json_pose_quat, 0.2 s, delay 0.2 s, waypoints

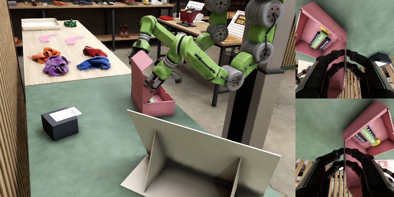R 550 -140 171, 37 40 -84, -72 70 1, 0, tips 18 -6 146, 18 6 146, -18 7 146, -18 -6 146. L 548 142 170, 38 -39 -84, 71 71 -1, 0, tips 18 7 146, 18 -6 146, -18 -6 146, -18 7 146. Base. Camera 868 1182 637, -26 -86 -43, -96 27 4
{"right": {"position": [0.550, -0.140, 0.171], "rotation": [0.258, -0.371, 0.884, 0.116], "gripper": 0.000, "thumb": [0.018, -0.006, 0.146], "index": [0.018, 0.006, 0.146], "middle": [-0.018, 0.007, 0.146], "ring": [-0.018, -0.006, 0.146]}, "left": {"position": [0.548, 0.142, 0.170], "rotation": [0.259, 0.366, 0.887, -0.113], "gripper": 0.000, "thumb": [0.018, 0.007, 0.146], "index": [0.018, -0.006, 0.146], "middle": [-0.018, -0.006, 0.146], "ring": [-0.018, 0.007, 0.146]}, "base": [0.000, 0.000, 0.000]}

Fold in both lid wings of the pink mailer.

{"right": {"position": [0.543, -0.129, 0.171], "rotation": [0.271, -0.236, 0.930, 0.075], "thumb": [0.018, 0.010, 0.138], "index": [0.018, -0.017, 0.133], "middle": [-0.018, -0.015, 0.133], "ring": [-0.018, 0.016, 0.133]}, "left": {"position": [0.541, 0.131, 0.170], "rotation": [0.271, 0.229, 0.932, -0.072], "thumb": [0.018, -0.009, 0.137], "index": [0.018, 0.017, 0.133], "middle": [-0.018, 0.016, 0.134], "ring": [-0.018, -0.015, 0.133]}, "base": [-0.001, 0.000, 0.000]}
